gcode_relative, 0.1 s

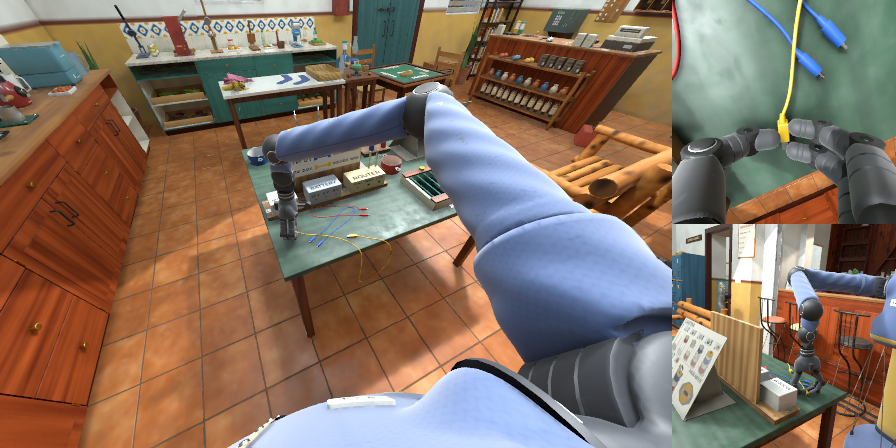R 775 4 12, -11 3 -99, -95 28 11, 7, tips 0 -16 159, 15 14 161, -15 14 160. Base. Camera 136 -23 703, 67 -17 -72, -24 -97 0

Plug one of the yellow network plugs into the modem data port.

G91 G1 X-0.1 Y-0.5 Z-0.5 A0.2 B0.5 C0.0 S0.0
M100 (middle) 0.0 -1.3 -0.3
